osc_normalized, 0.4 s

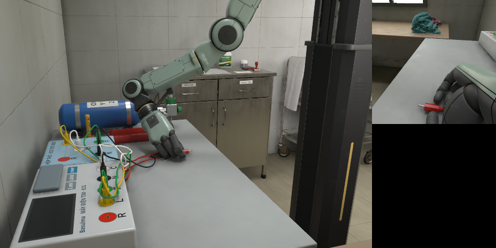R 405 56 -1, -55 2 -83, 3 100 1, 10, tips 22 36 129, 23 77 131, 8 52 89, -14 48 79. Base. Camera 543 999 385, -15 -95 -29, -99 15 0

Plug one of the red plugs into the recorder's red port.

[0.000, 0.000, 0.000, 0.000, 0.000, 0.000, 0.90, 0.003, 0.029, -0.003, 0.007, -0.033, 0.000, 0.000, 0.000, 0.000, 0.004, -0.002, 0.009, 0.000, 0.000, 0.000]
